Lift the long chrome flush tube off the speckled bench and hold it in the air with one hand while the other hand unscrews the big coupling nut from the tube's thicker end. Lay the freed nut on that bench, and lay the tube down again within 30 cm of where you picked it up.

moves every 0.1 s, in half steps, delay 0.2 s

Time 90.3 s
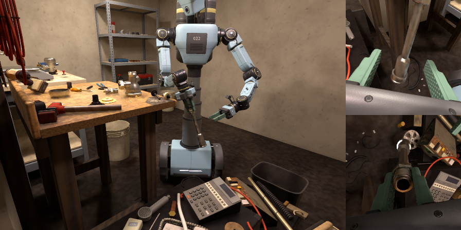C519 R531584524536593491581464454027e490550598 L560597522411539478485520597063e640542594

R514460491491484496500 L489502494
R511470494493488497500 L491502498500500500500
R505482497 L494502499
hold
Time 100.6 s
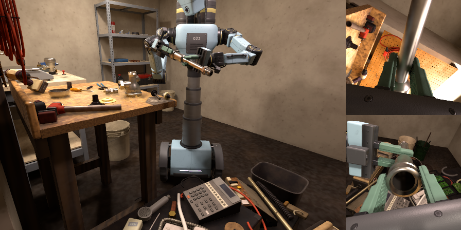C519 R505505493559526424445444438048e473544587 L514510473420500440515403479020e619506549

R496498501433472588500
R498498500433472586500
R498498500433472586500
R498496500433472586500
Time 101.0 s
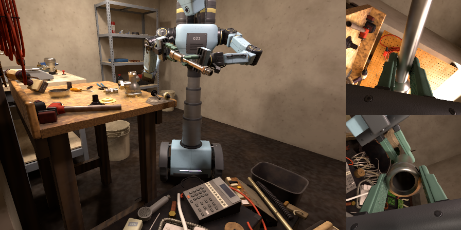C519 R505506493559527424509404473048e456540588 L514510473420500440515403479020e619506549

R498496500433472586500
R498496500431472587500
R498496502431472587500
R498494502433472586500
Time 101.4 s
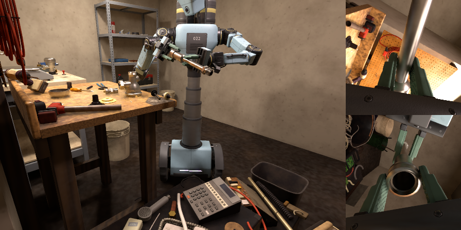C519 R504506493559527424566429526048e442532589 L514510473420500440516403479020e619506549

R500494502433472586500
R500494502433472586500
R498494502431472587500
R499494504431470587500
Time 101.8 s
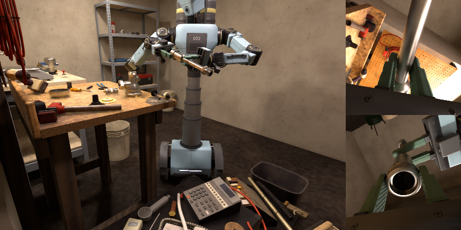C519 R504506493559527424579502561048e431522589 L514510473420500441516404479020e619506549

R499494504433472586500
R501494504433472586500
R501496504433470586500
R499496504433470586500
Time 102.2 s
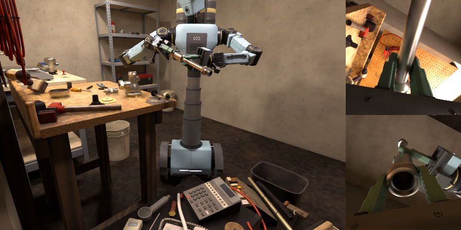C519 R504506493559527423546567558048e425513588 L514510473419500441516403479020e619506549

R499494504433470586500
R501494504431470585500
R502498502433470586500
R500498502436472584500
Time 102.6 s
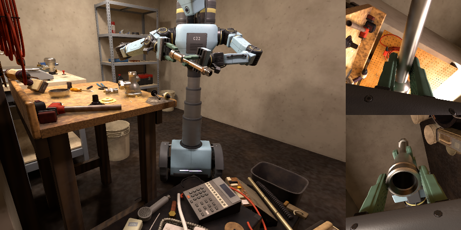C519 R504505494558526423472595511048e419500588 L514510473420500440516404479019e619506549

R500498502451478564500
R500500502468486542500
R500500500484494522500
hold
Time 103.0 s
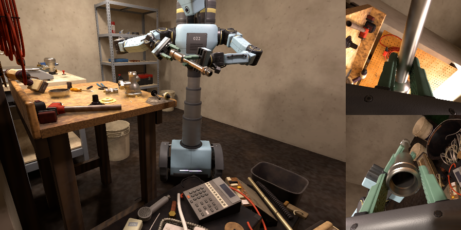C519 R504505494559526423430563467048e417493587 L514510473420500440516404479019e619506549

hold
R499498504
R497498507
R493498508
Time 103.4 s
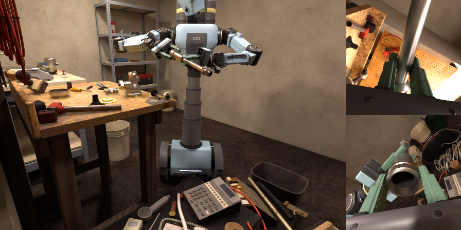C519 R504505494558526423426557464048e417493587 L514510473420500440516403479019e619506549

R492498510
R490496512
R490496512
R490496512
